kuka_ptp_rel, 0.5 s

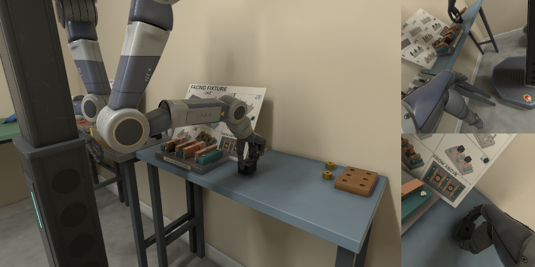R joints 22 -16 -10 101 8 -50 -18, 390 -220 860, 0 0 -100, 100 3 0, 48, tips 15 15 124, 23 78 125, 6 78 125, -10 41 57, -21 40 52. L joints 78 -13 30 93 24 -115 -151, 53 321 837, 0 0 -100, -70 71 0, 96, tips 15 12 123, 21 -106 124, 4 -106 125, -13 -107 122, -28 -104 102. Torso joints 735. Base. Camera -251 -640 1203, 68 67 -30, 69 -72 -4

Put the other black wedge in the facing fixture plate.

R: PTP_REL {A1 -1.89, A2 0.08, A3 -4.72, A4 13.48, A5 -6.53, A6 -12.89, A7 8.88}
R: GRIP(33.6)
R: SET_ring({ring_x -0.9, ring_y 0.7, ring_z -0.4})
R: SET_little({little_x -0.4, little_y 1.0, little_z -0.7})
